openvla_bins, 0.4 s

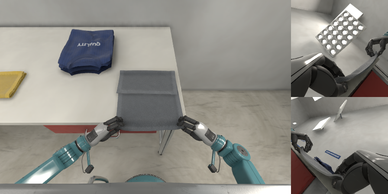R 150 120 593, -67 -14 73, -41 -75 -52, 5, tips 16 38 122, 21 56 123, 4 61 124. L -106 123 590, 67 -13 73, -42 74 52, 11, tips 16 -36 123, 21 -60 124, 4 -63 124. Base. Head 0 56. Camera 1362, 0 -56 -83

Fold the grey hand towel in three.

129 128 125 125 130 126 0 128 130 128 128 127 128 128 127 128 127 128 124 125 125 130 0 128 126 128 128 130 128 128 130 128 128 128 128 128 128
